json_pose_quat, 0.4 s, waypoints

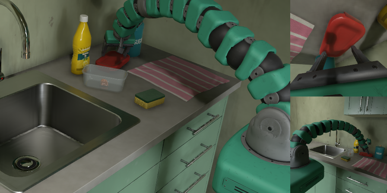R 820 -295 52, 42 -32 -85, 61 79 1, 78. Camera -250 1167 797, 47 -76 -45, -81 -57 13
{"arm": {"position": [0.820, -0.295, 0.052], "rotation": [0.262, 0.312, 0.909, -0.083], "gripper": 0.078}}

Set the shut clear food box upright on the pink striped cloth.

{"arm": {"position": [0.817, -0.294, 0.058], "rotation": [0.241, 0.450, 0.851, -0.123], "gripper": 0.098}}
